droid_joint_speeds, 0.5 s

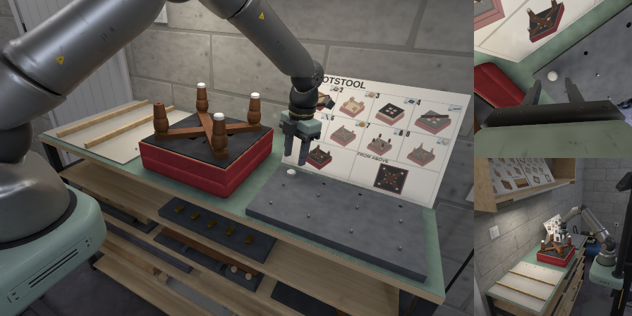R joints 31 49 -2 80 2 51 -4, 562 -327 82, 0 0 -100, -49 -87 0, 48. Torso joints 511. Base. Camera -91 -503 457, 75 42 -51, 50 -87 2

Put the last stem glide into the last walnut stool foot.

[0.00, 0.10, 0.00, 0.03, 0.00, -0.13, 0.00, 0.56, 0.000, 0.000, 0.000, 0.000]
